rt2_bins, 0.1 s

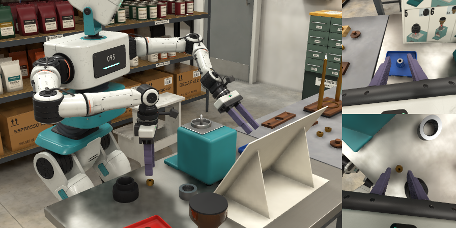R 451 -211 65, 0 0 -100, 44 -90 0, 48. L 662 207 97, 78 -12 -62, -15 -99 0, 48. Base. Camera 1128 -1237 729, -47 81 -36, 87 50 -1

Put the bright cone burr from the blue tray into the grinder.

0 128 128 128 128 128 128 160 129 128 127 128 128 128 159 128 128 128
